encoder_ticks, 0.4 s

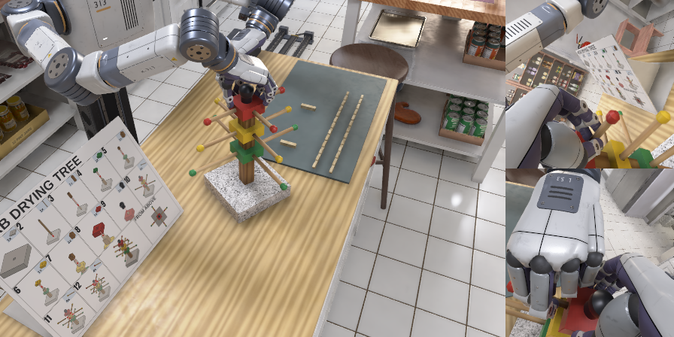R joints 90 13 -54 49 91 -89 -29, 664 -38 299, -12 5 -99, 37 93 1, 54, tips 12 11 124, 21 79 125, 3 82 125, -13 85 121, -27 76 109. L joints 84 23 -61 77 108 -67 -61, 614 -26 288, 31 -34 -89, 26 93 -26, 3, tips 17 -38 124, 25 -57 126, 7 -56 125, -10 -42 56, -22 -42 51. Torso joints 696. Base. Camera 1229 -622 882, -48 52 -70, 73 68 1
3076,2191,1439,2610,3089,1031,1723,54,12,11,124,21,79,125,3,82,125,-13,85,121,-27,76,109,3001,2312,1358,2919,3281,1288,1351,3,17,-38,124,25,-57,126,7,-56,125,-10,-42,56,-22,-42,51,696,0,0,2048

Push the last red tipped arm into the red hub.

3077,2191,1439,2609,3088,1031,1722,40,20,46,116,20,59,121,4,70,122,-12,80,121,-27,76,109,3000,2309,1360,2914,3281,1285,1348,0,16,-60,114,21,-44,120,6,-45,120,-10,-42,56,-21,-41,51,696,0,0,2048
